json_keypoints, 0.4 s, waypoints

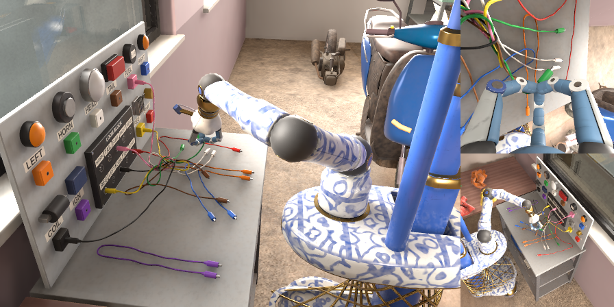R 492 -113 130, 21 -42 -88, -62 -76 22, 0, tips 0 -8 133, 7 3 129, -5 6 133. Base. Camera 264 972 742, 11 -85 -51, -99 -13 1
{"arm": {"points": [467.4, -62.2, 235.7, 498.4, -105.3, 127.6, 486.1, -120.5, 131.9], "thumb": [0.0, -7.8, 132.6], "index": [7.3, 2.8, 129.4], "middle": [-4.8, 6.5, 133.5]}, "base": [0.0, 0.0, 0.000]}

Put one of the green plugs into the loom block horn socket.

{"arm": {"points": [435.2, 26.3, 272.0, 482.7, 6.5, 162.7, 475.0, -18.3, 167.1], "thumb": [0.0, 8.2, 120.6], "index": [-7.5, -4.1, 116.0], "middle": [15.1, -8.6, 112.1]}}
